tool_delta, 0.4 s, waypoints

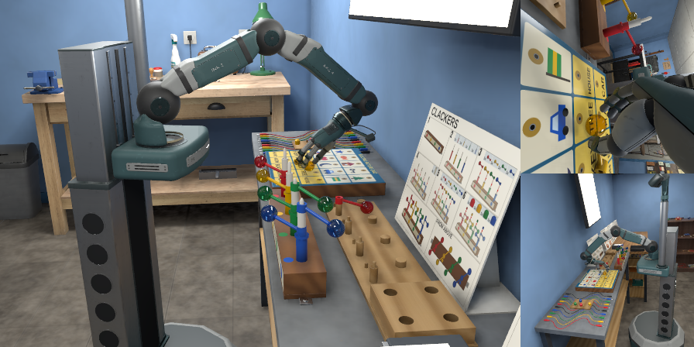R 136 469 1492, -46 85 27, -69 -15 -70, 43, tips 15 18 124, 24 76 126, 7 76 125. Base. Camera 541, -1 32 95, 100 2 0

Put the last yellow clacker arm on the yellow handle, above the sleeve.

R505498509500500500501t500499500i500500500m500501500 B500500500
